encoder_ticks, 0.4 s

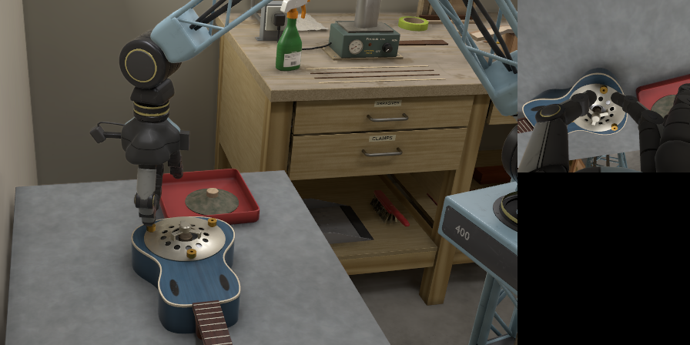R joints 15 35 -21 99 16 49 76, 646 -343 110, 1 0 -100, -49 -87 -1, 25, tips 0 -25 175, 30 123 158, 0 23 178, -30 121 160. Torso joints 507. Camera 1017 730 780, -42 -78 -46, -89 45 7
2216,2441,1804,3175,2234,2609,2908,25,0,-25,175,30,123,158,0,23,178,-30,121,160,507

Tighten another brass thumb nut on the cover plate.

2304,2423,1924,3171,2142,2605,2470,25,0,-25,175,30,125,157,0,23,178,-30,125,156,507
